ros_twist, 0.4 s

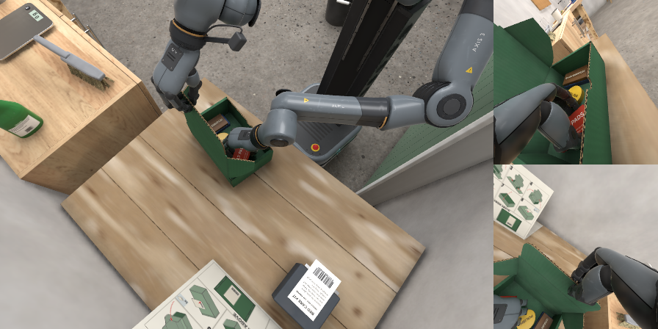R 685 -11 280, -4 0 -100, 100 4 -4, 0, tips 17 38 123, 24 53 124, 6 52 125, -13 50 120. L 603 63 25, 8 5 -100, -51 86 1, 45, tips 17 -15 124, 26 -76 124, 6 -76 124, -15 -75 121. Base. Camera 783 318 754, -20 -27 -94, -76 65 -2

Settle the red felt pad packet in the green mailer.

right_twist: {linear: {x: 0.000, y: 0.000, z: 0.000}, angular: {x: 0.00, y: 0.00, z: 0.00}}
right_gripper: {position: 0.000}
right_thumb: {thumb_x: 0.000, thumb_y: 0.000, thumb_z: 0.000}
right_index: {index_x: 0.000, index_y: 0.000, index_z: 0.000}
right_middle: {middle_x: 0.000, middle_y: 0.000, middle_z: 0.000}
right_ring: {ring_x: 0.000, ring_y: 0.000, ring_z: 0.000}
left_twist: {linear: {x: 0.003, y: 0.000, z: -0.019}, angular: {x: 0.00, y: 0.00, z: 0.00}}
left_gripper: {position: 0.030}
left_thumb: {thumb_x: 0.003, thumb_y: -0.001, thumb_z: 0.000}
left_index: {index_x: 0.000, index_y: 0.000, index_z: 0.000}
left_middle: {middle_x: 0.000, middle_y: 0.000, middle_z: 0.000}
left_ring: {ring_x: 0.000, ring_y: 0.003, ring_z: -0.002}
cmd_vel: {linear: {x: 0.000, y: 0.000}, angular: {z: 0.000}}
